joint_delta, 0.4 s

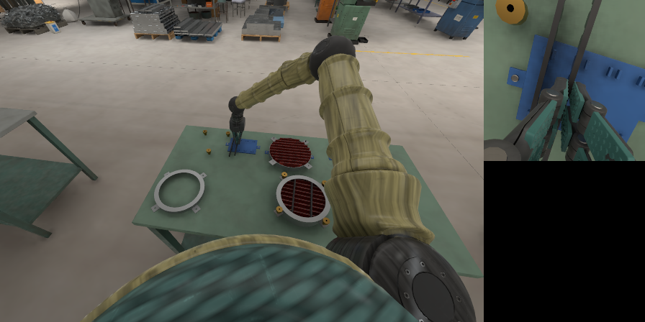R joints 107 32 33 79 -60 -49 -120, 858 -339 50, 0 0 -100, -54 -84 0, 6. Torso joints 781. Base. Camera 122 -33 776, 60 -27 -76, -41 -91 0

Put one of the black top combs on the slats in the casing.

R570566473577473487499494 B500500500
